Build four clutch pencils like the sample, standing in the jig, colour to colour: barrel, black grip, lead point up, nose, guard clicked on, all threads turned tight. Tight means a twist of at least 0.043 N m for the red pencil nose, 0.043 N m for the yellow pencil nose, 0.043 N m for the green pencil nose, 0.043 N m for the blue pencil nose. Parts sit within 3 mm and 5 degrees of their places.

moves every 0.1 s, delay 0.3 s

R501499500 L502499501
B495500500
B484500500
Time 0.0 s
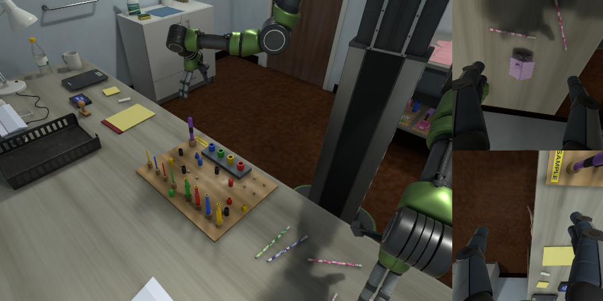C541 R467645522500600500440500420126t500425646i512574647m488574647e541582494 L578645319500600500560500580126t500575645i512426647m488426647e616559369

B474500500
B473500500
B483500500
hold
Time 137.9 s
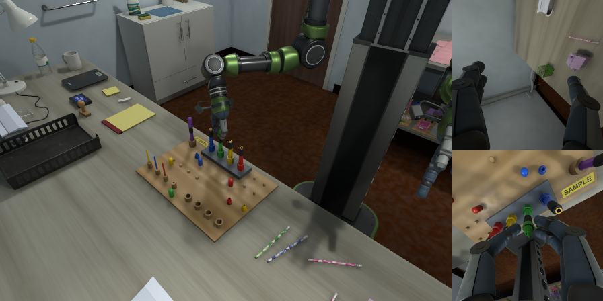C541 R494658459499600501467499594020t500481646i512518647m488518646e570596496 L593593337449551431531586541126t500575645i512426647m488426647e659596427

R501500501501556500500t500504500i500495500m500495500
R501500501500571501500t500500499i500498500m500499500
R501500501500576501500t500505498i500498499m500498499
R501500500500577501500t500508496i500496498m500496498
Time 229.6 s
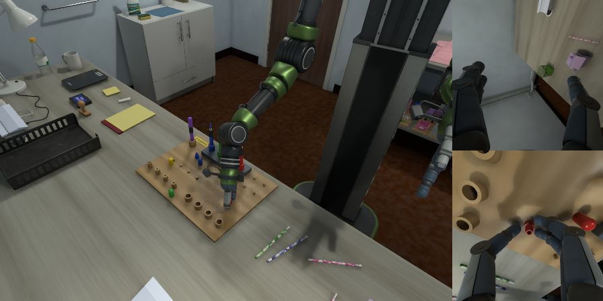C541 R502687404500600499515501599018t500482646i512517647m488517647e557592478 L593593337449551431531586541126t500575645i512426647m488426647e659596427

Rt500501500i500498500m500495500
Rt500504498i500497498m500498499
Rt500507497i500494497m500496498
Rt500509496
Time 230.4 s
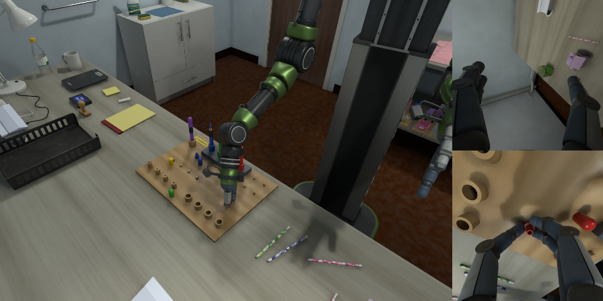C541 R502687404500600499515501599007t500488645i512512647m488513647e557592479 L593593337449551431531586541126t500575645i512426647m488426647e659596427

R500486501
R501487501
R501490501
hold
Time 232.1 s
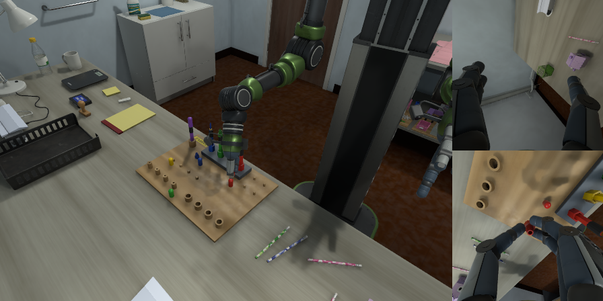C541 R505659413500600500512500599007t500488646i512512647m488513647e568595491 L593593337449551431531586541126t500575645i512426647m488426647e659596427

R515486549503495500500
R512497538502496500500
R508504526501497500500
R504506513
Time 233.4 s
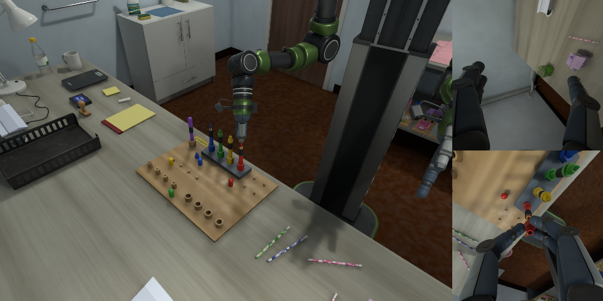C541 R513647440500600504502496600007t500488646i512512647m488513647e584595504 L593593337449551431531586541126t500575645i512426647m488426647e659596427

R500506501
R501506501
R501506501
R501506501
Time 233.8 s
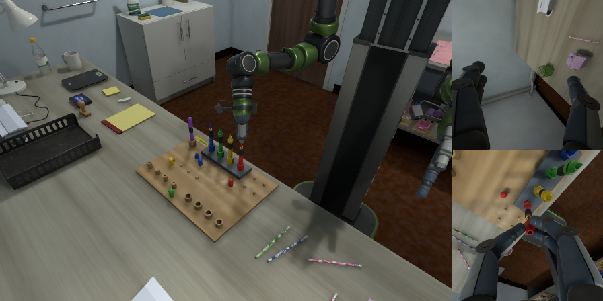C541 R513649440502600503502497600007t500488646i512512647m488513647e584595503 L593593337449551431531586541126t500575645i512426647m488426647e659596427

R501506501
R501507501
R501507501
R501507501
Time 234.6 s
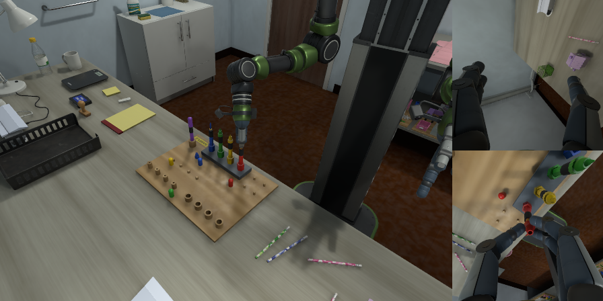C541 R513653440502600503502497600007t500488646i512512647m488513647e584595504 L593593337449551431531586541126t500575645i512426647m488426647e659596427

R501504500
R501502501
hold
hold
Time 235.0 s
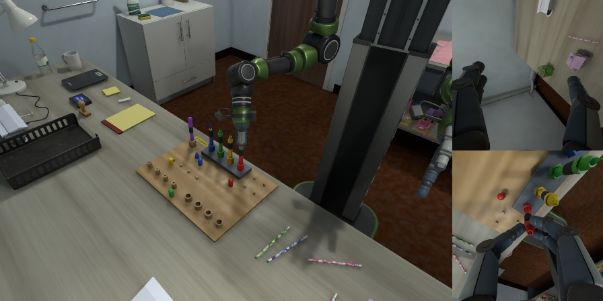C541 R513656440502600503502497600007t500488646i512512647m488513647e584595503 L593593337449551431531586541126t500575645i512426647m488426647e659596427

R500500501500518500500
R500501501500536500500
R499501501500550501500
R499500501500551501500
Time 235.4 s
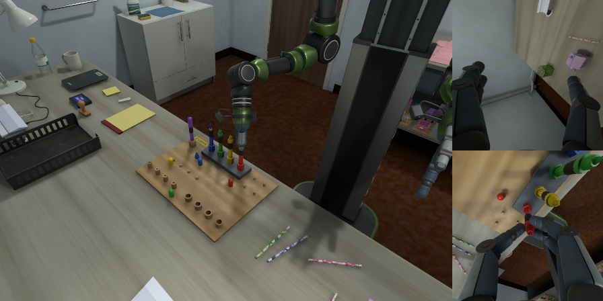C541 R513656440502600503502497600007t500488646i512512647m488512647e584595503 L593593337449551431531586541126t500575645i512426647m488426647e659596427

R499500501499537501500
R500500500499520501500t500506497m500493497
hold
hold
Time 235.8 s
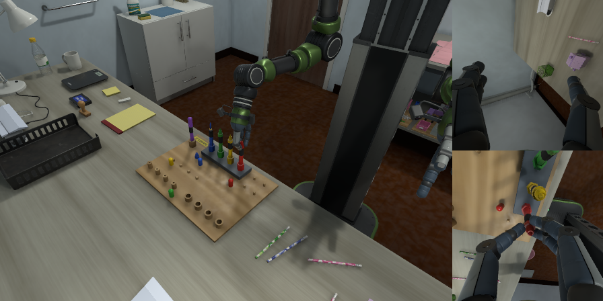C541 R513656441504600503547496588007t500488646i512512647m488512647e587594507 L593593337449551431531586541126t500575645i512426647m488426647e659596427

hold
R501501501499499502500t500505498i500496498m500496498
R502501502498496503500t500502500i500499500m500499500
R502501502498480503500t500499500i500501500m500501500
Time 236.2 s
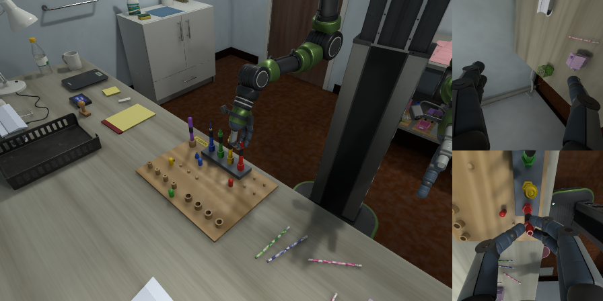C541 R512656440503600501561497579007t500488645i512511647m488512646e588594508 L593593337449551431531586541126t500575645i512426647m488426647e659596426

R502501502499463501500t500498500i500502500m500502500
R501501501500446500500t500497500i500503500m500503500
R500500500499436500500t500496500i500505500m500505500
R499499499499429500500t500495500i500505500m500506500
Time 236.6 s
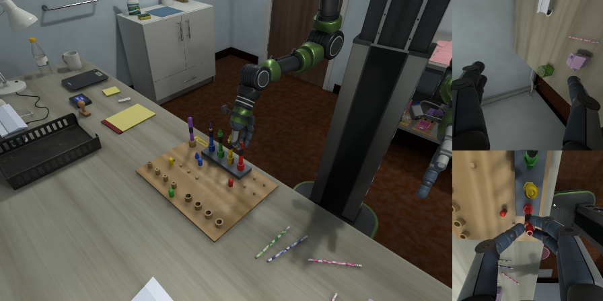C541 R513656441501600500556499583008t500487646i512512647m488513646e589594509 L593592337449551431531586541126t500575645i512426647m488426647e659596427

R499499500499426499500m500503500
R500499500499425499500t500498500
R501499500499425498500
R501499500499436498500t500506500i500494500m500496501
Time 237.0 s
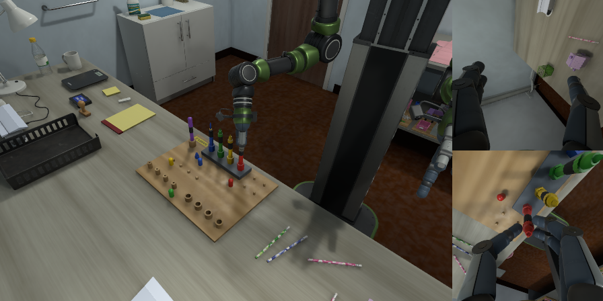C541 R513657441500600501491499600017t500482646i512517647m488517646e584595503 L593593337449551431531586541126t500575645i512426647m488426647e659596426

R501499501500458499500
R500500501501491499500i500494500m500495500
R500500501501528500500t500506500i500494500m500494500
R500500501501556500500t500503500i500494500m500494500
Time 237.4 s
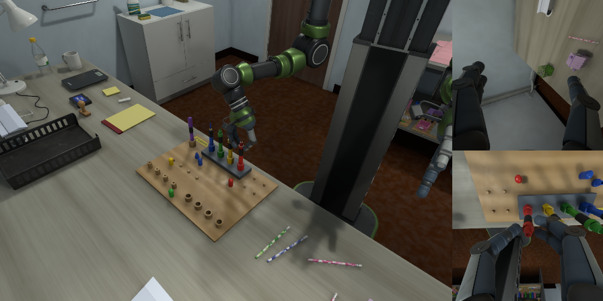C541 R513657441500600500419500559019t500481646i512518647m488518647e572596496 L593593337449551431531586541126t500575645i512426647m488426647e659596427

R501500501500571501500t500500499i500497499m500499499
R501500501500576501500t500504498i500497498m500497498
R501500500499577501500t500508496i500496497m500495497
R501500500499574501500t500509497m500494498
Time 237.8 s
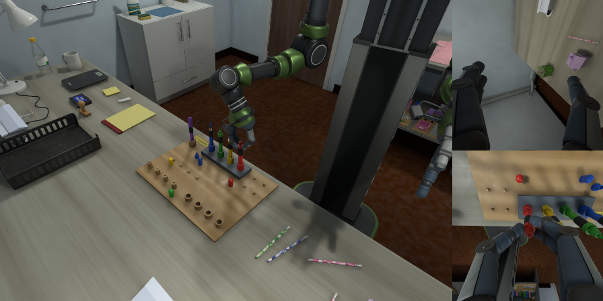C541 R513657441500600501427500569008t500487646i512511648m488513648e574596497 L593593337449551431531586541126t500575645i512426647m488426647e659596427

R500500500499568502500i500496498
R500499500499561502500t500507498
R500499499499544502500t500503499i500498499m500498499
R500498499499523502500t500499500i500499500m500500499
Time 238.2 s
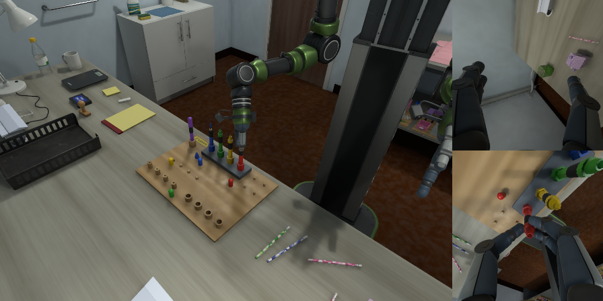C541 R513657441501600501507499600007t500487645i512510646m488513647e586595504 L593593337449551431531586541126t500575645i512426647m488426647e659596427

R500499500500494501500t500498500i500501500m500502500
R501499501500470500500t500497500i500503500m500503500
R501500501500451500500t500496500i500504500m500504500
R501499500499439500500t500496500i500504500m500504500
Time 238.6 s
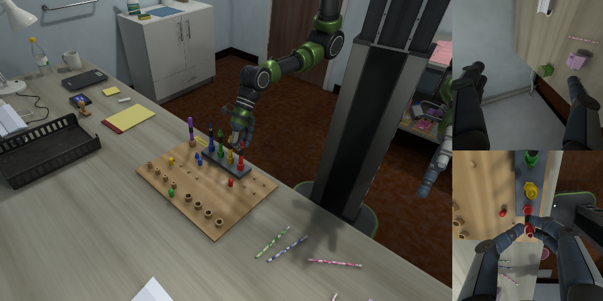C541 R513657440501600500560500580008t500487645i512511646m488514647e589594509 L593593337449551431531586541126t500575645i512426647m488426647e659596427

R500499500499431500500i500504500m500502500
R500499500499426499500i500503500
R500498500499425499500t500499500
R500498500500425499500
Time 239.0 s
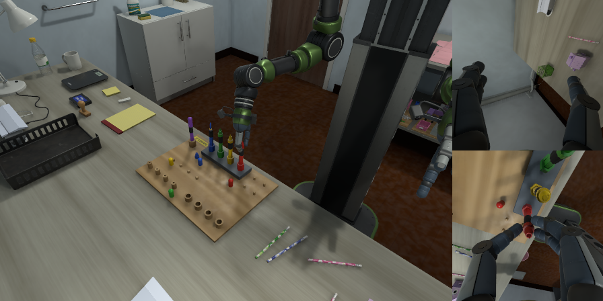C541 R513657441500600501519499598016t500483646i512515647m488517647e587594506 L593593337449551431531586541126t500575645i512426647m488426647e659596426

R500498501500430499500t500505500i500495500m500495500
R501499501500450498500i500495500
R501499501500479498500t500505500i500495500m500495500
R501500501501518499500t500505500i500495500m500495500
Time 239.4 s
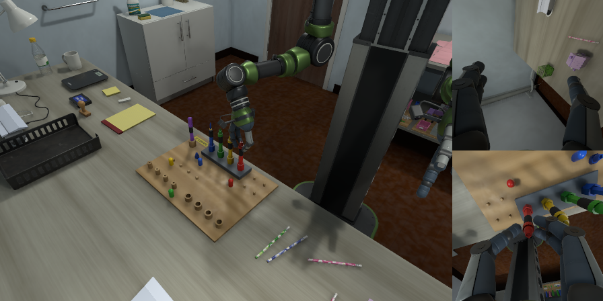C541 R513657441499600500437499578019t500481646i512517647m488518647e576596498 L593593337449551431531586541126t500575645i512426647m488426647e659596427

R500500501501549501500t500501500i500495500m500499500
R501500501501568501500i500495500
R501500501500575501500t500503499i500499500m500497499
R501500501499577501500t500508497i500498498m500494498
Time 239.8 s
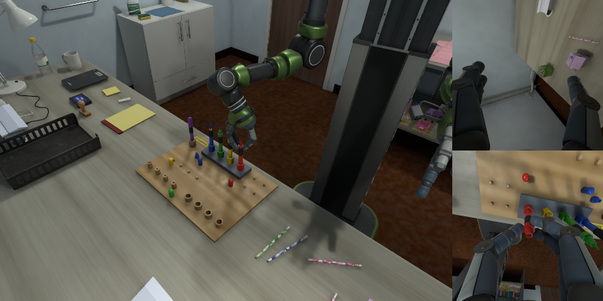C541 R513657440501600500414501551010t500486646i512512647m488514647e571596495 L593593337449551431531586541126t500575645i512426647m488426647e659596427

R501500500499576501500t500510496i500497498m500492497
R501500500499570502500i500496498
R500499500499563502500i500495498
R499499500499550502500t500504499i500497499m500496499
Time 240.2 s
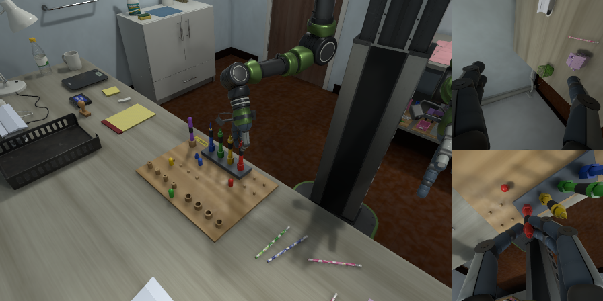C541 R513657441501600501479499598008t500487646i512510647m488513647e582595502 L593592337449551431531586541126t500575645i512426647m488426647e659596427

Rt500501500i500499500m500499500
R500499499499504501500t500498500i500501500m500501500
R501499500500476501500t500497500i500503500m500503500
R501499501500457500500t500496500i500504500m500504500
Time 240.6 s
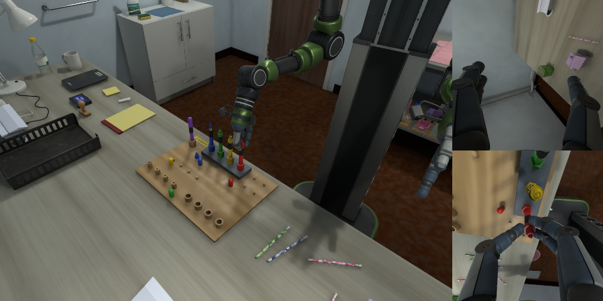C541 R513657441501600501552499585007t500488645i512510646m488513647e589594509 L593593337449551431531586541126t500575645i512426647m488426647e659596427

R501499501500442500500t500495500i500507500m500505500
R500499500499433499500i500505500
R501499500499427499500t500498500m500501500
R500498500499425499500
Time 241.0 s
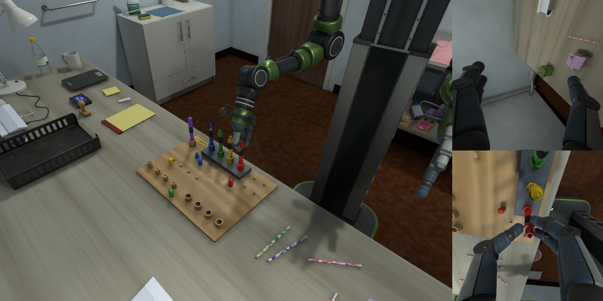C541 R513657441500600501541499591012t500484646i512513647m488515647e589594508 L593593337449551431531586541126t500575645i512426647m488426647e659596426

R500498500499425499500
R500498501499426499500t500503500i500497500m500496499
R501499501500444499500t500505500i500495500m500494499
R501499501t500506500i500495500m500494500
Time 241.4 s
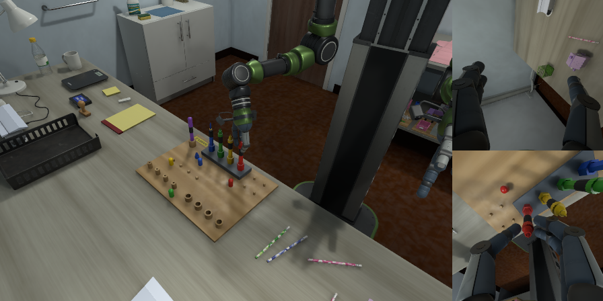C541 R513657441500600501462499592020t500481646i512518647m488518647e580595501 L593593337449551431531586541126t500575645i512426647m488426647e659596426

R501499501501507499500t500506500i500495500m500495500
R501500501501540500500t500503500i500495500m500498500
R501500501500564500500t500500499i500495500m500500499
R501500501500574500500t500503499i500499500m500498499
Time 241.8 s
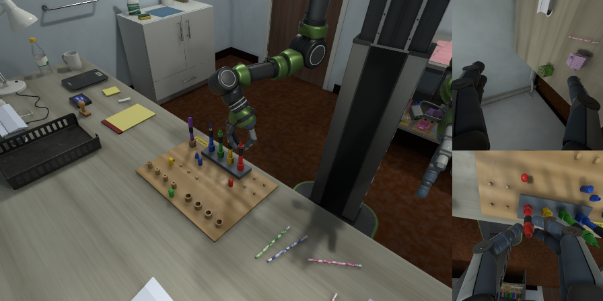C541 R513657441500600500412500547012t500485646i512514647m488514647e570596495 L593593337449551431531586541126t500575645i512426647m488426647e659596427

R501500501499577501500t500506498i500498499m500495499
R500500500500576501500t500510497i500496498m500493498
R500500500499571502500
R500500500499565502500i500495498
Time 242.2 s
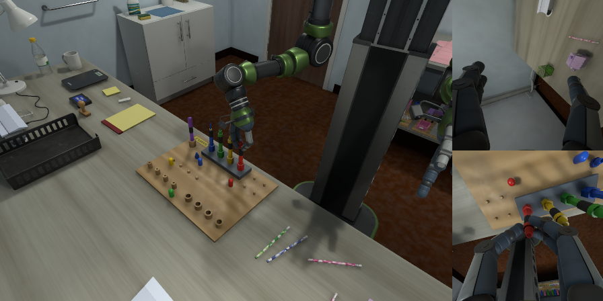C541 R513657441500600501452499588009t500486646i512510647m488513647e578596499 L593592337449551431531586541126t500575645i512426647m488426647e659596427

R500500500499556502500
R500499499499537502500t500507497
hold
hold
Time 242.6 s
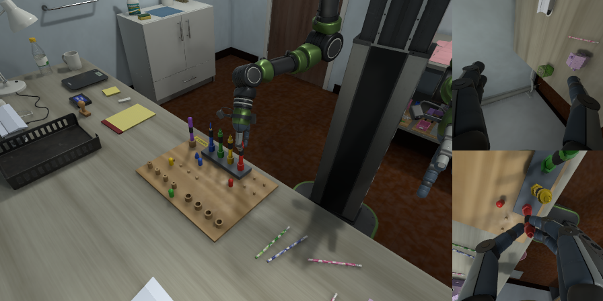C541 R513657441501600501534499594007t500488646i512511647m488513647e588594507 L593593337449551431531586541126t500575645i512426647m488426647e659596427

hold
hold
Rt500505498i500496498m500495498
R501499501500496500500t500501500i500499500m500499500
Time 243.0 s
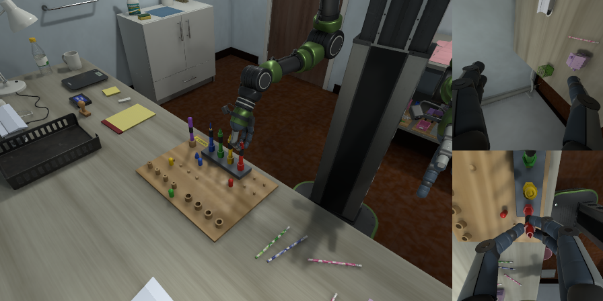C541 R513657440500600500562500579007t500488645i512511647m488513647e589594510 L593593337449551431531586541126t500575645i512426647m488426647e659596426

R502499501500480500500t500499500i500501500m500501500
R502499501500462499500t500498500i500502500m500503500
R501500501500446499500t500497500i500504500m500504500
R500500500499436499500t500496500i500505500m500505500
R499499500499429500500t500495500i500505500
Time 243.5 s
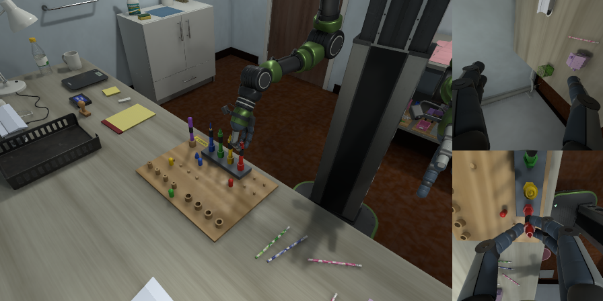C541 R513657441500600500557500582009t500487646i512512647m488513647e589594509 L593592337449551431531586541126t500575645i512426647m488426647e659596427

R500498500498426500500
R500498501499425499500t500498500
R501498501500425499500
R500499501500436499500t500506500i500494500m500494500
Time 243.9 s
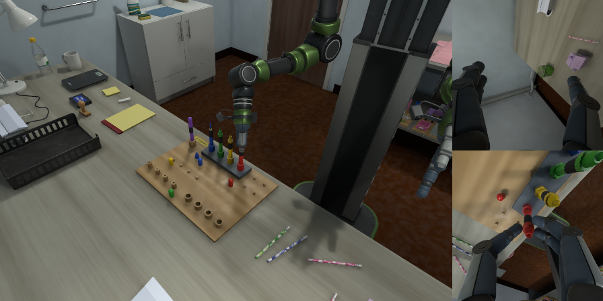C541 R513658441500600501492499600017t500482646i512516647m488518647e584595503 L593593337449551431531586541126t500575645i512426647m488426647e659596426

R501499501500458499500
R501499501500491499500t500506500m500494500
R501500501501528500500t500506499i500494499m500493499
R500500501501556500500t500501499i500494499m500493499
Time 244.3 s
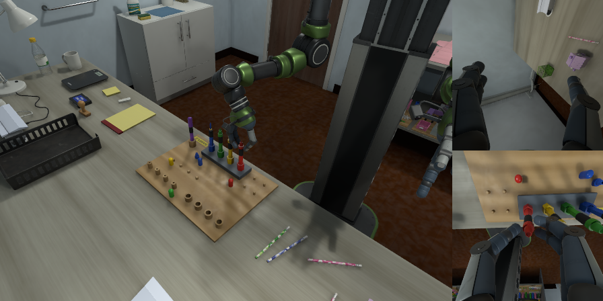C541 R513657441499600500419500559019t500481646i512517647m488518647e573596496 L593593337449551431531586541126t500575645i512426647m488426647e659596427

R501500501500571500500t500502499i500499499m500498499
R501500501500575500500t500506498i500498499m500497498
R501500500500577501500t500510497i500497499m500495498
R500500500500574501500i500496499m500494498
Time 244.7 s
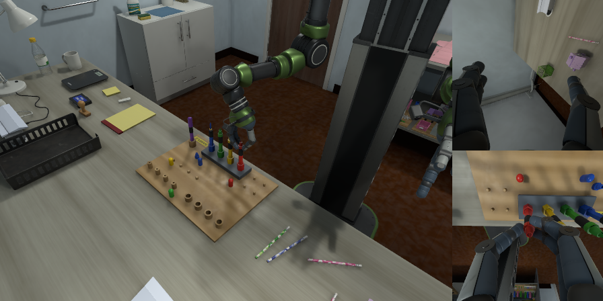C541 R513657441500600500421500562008t500486646i512511647m488512647e574596497 L593593337449551431531586541126t500575645i512426647m488426647e659596427

R500500500499568502500t500508497i500495498
R500499500499561502500t500506498
R500499500499544502500t500503499i500498499m500497499
R500499499499523502500t500499500i500501500m500501500
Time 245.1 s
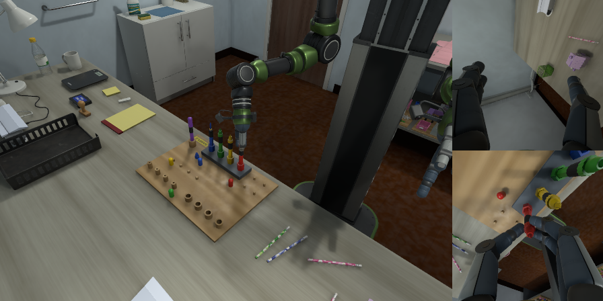C541 R513657441501600501497499600007t500488646i512511647m488512647e586595504 L593593337449551431531586541126t500575645i512426647m488426647e659596427

R500499500499494501500t500498500i500502500m500502500
R501499501500469501500t500497500i500503500m500503500
R501499501500451500500t500496500i500504500m500504500
R501499500500439500500t500495500i500506500m500505500
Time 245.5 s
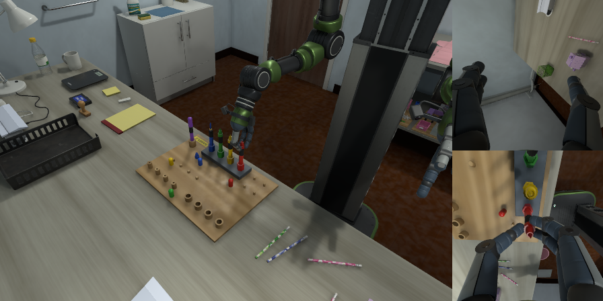C541 R513657441501600500560500580008t500487646i512512647m488513647e589594509 L593593337449551431531586541126t500575645i512426647m488426647e659596427

R500499500499431499500i500504500
R500499500499427499500m500502500
R500498500499425499500
R500498500499425499500
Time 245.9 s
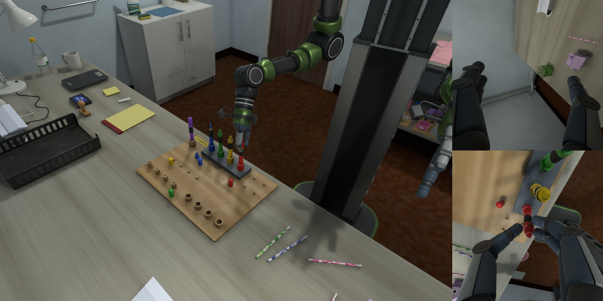C541 R513657441500600501519499598016t500483646i512516647m488517647e587594506 L593593337449551431531586541126t500575645i512426647m488426647e659596426

R500498501499430499500t500506500i500495500m500493499
R501499501500451499500
R501499501501479499500t500506500i500495500
R501500501501518500500t500506500i500494500m500495500
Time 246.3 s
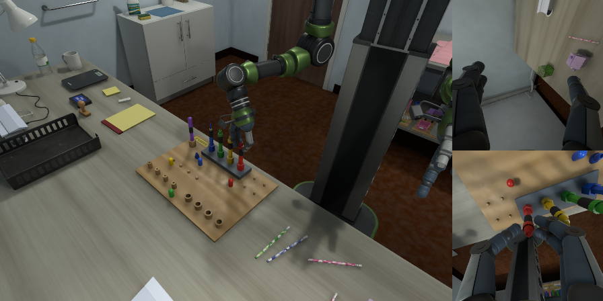C541 R513657441499600500437500578021t500481646i512518647m488519647e576596498 L593593337449551431531586541126t500575645i512426647m488426647e659596427

R501500501501548500500t500501500i500495500m500499500
R501500501500568500500i500494500m500500499
R501500501499575500500t500505498i500498499m500497499
R500500501499577501500t500509496i500497498m500494498
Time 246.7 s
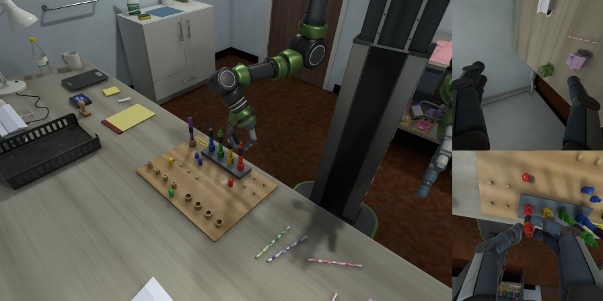C541 R513657440500600500414500551009t500486646i512513647m488513647e571596495 L593593337449551431531586541126t500575645i512426647m488426647e659596427

R500500501500575501500t500511496i500497498m500493498
R500500500500569501500i500495498m500494498
R500500500499563502500t500508497
R500499499499550502500t500504499i500497499m500497499
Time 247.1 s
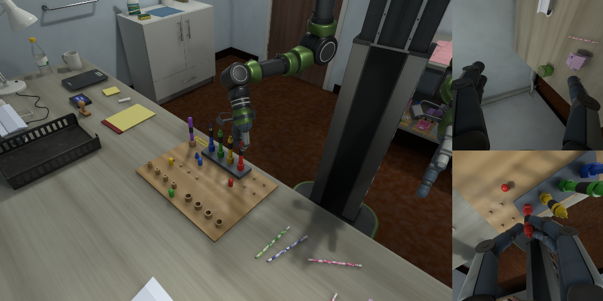C541 R513657441501600501479500598007t500487646i512511647m488512647e582595502 L593592337449551431531586541126t500575645i512426647m488426647e659596427

R500499500499530502500t500500499i500499500m500499500
R500499500499504501500t500498500i500501500m500501500
R501500501500476501500t500497500i500503500m500502500
R501500501500456500500t500497500i500504500m500504500
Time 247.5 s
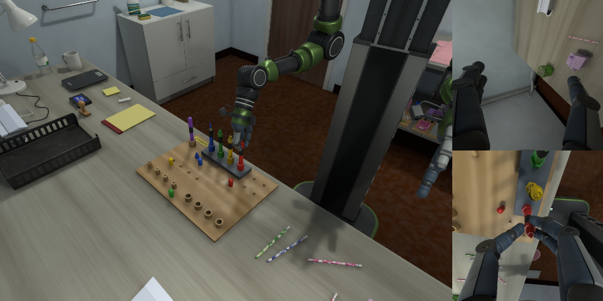C541 R513658441501600500552499585007t500488646i512511647m488513647e589594509 L593593337449551431531586541126t500575645i512426647m488426647e659596427

R501499500500442500500t500495500i500506500m500506500
R500498500499433500500m500504500
R500498500499428500500
R500498500499425499500
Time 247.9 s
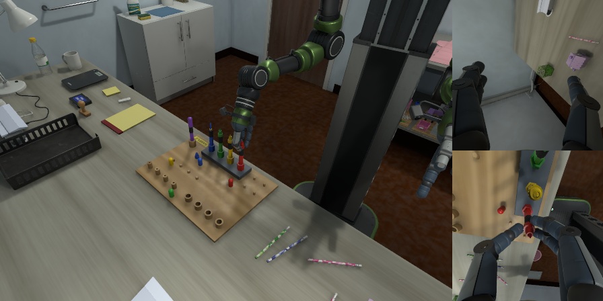C541 R513658441500600501541499591012t500485646i512514647m488515647e589594508 L593593337449551431531586541126t500575645i512426647m488426647e659596426

R501499500499425499500
R501499501500426499500t500503500i500496500m500497500
R501499501500444499500t500506500i500494500m500494500
hold
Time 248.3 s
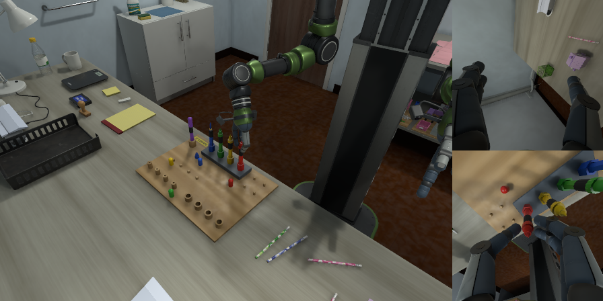C541 R513657441499600500462499593020t500481646i512518647m488518647e581595501 L593593337449551431531586541126t500575645i512426647m488426647e659596426

R501499501501507499500t500506500i500494500m500494500
R501500501501540500500t500506500i500494500m500494500
R501500501500564500500t500501499i500496499m500498499
R501500501500574500500t500504498i500497498m500496498
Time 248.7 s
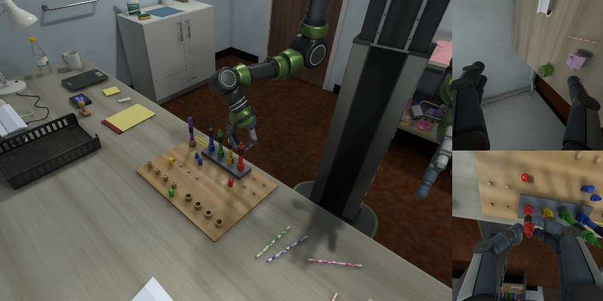C541 R513657441500600499412500547011t500485646i512514647m488514647e571596495 L593593337449551431531586541126t500575645i512426647m488426647e659596427

R501500501500576500500t500507496i500495497m500494497
R500500500500576501500t500509497
R500500500499571502500t500508497
R500499500499565502500
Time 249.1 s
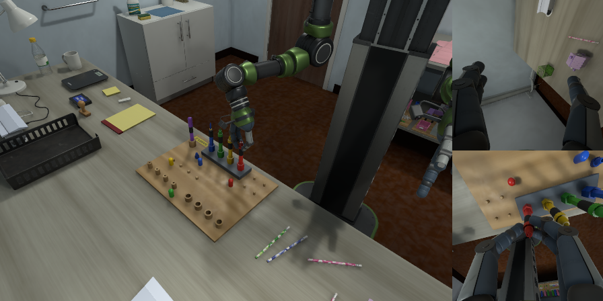C541 R513658441500600501452500588008t500486646i512511647m488512647e579596499 L593592337449551431531586541126t500575645i512426647m488426647e659596427

R500499500499556502500i500495498
R500499499499537502500
R500499499499519502500
hold
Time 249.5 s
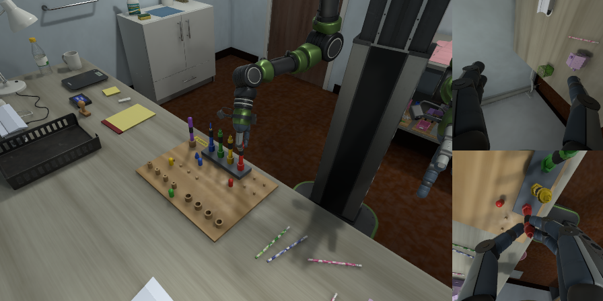C541 R513658441501600501534499594007t500488645i512511647m488512647e588594507 L593593337449551431531586541126t500575645i512426647m488426647e659596427

hold
hold
R500499501500499500500t500505498i500496499m500496499
R500499500500495500500t500501500i500499500m500499500
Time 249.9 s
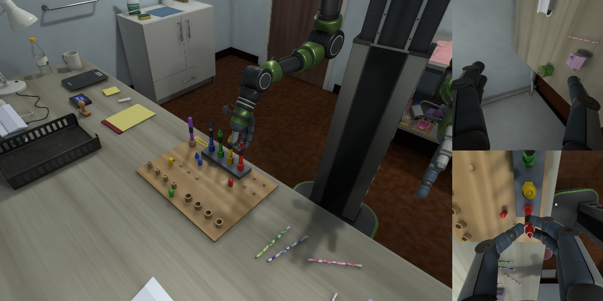C541 R513658440500600500562500578007t500488645i512511647m488512647e589594510 L593593337449551431531586541126t500575645i512426647m488426647e659596426

R500499501500479500500t500499500i500501500m500501500
R501499501500462500500t500498500i500502500m500502500
R500499501500446499500t500497500i500503500m500504500
R500499500500436499500t500496500i500505500m500505500
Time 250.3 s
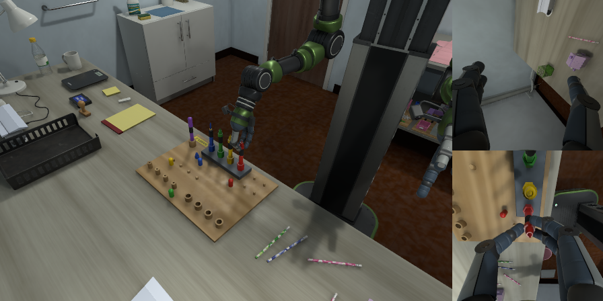C541 R513657440500600500560500580008t500487646i512512647m488512647e589594510 L593593337449551431531586541126t500575645i512426647m488426647e659596427

R500499500499429500500t500495500
R500499500499426500500t500497500
R500499500499424499500
R500498500500424499500
